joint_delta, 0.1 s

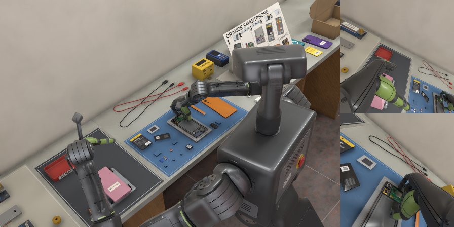R joints 44 49 -53 106 33 -75 58, 524 -251 10, -1 2 -100, 99 -17 -1, 23, tips 16 20 107, 17 71 106, 7 45 64, -10 42 57, -22 41 52. L joints 47 41 -17 103 69 -86 78, 541 192 229, 3 -83 -56, -88 -29 38, 96, tips 15 12 123, 21 -106 124, 4 -106 125, -13 -107 122, -28 -104 102. Torso joints 434. Base. Camera -269 730 1148, 49 -57 -66, -80 -60 -8

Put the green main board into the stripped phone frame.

R503499501500503496499501t500500501i499503501m500500502r500499500l500500501 B500500500
